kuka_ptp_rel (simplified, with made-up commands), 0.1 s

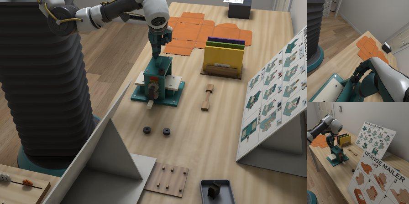R joints 36 23 78 59 -108 -74, 511 -289 136, 0 0 -100, 11 99 0, 18, tips 15 28 125, 24 63 126, 7 59 126, -10 40 66, -22 39 59. Torso joints 428. Base. Camera 523 -1340 720, -2 79 -61, 100 1 -1

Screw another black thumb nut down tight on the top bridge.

PTP_REL {A1 -4.17, A2 0.51, A3 5.82, A4 -3.49, A5 5.85, A6 11.57}
GRIP(0.9)
SET_thumb({thumb_x 0.8, thumb_y 7.3, thumb_z -2.1})
SET_index({index_x -0.5, index_y -3.3, index_z -1.1})
SET_middle({middle_x -0.4, middle_y -3.3, middle_z -1.2})
SET_ring({ring_x 0.0, ring_y 0.0, ring_z -1.5})
SET_little({little_x 0.2, little_y -0.1, little_z -1.5})
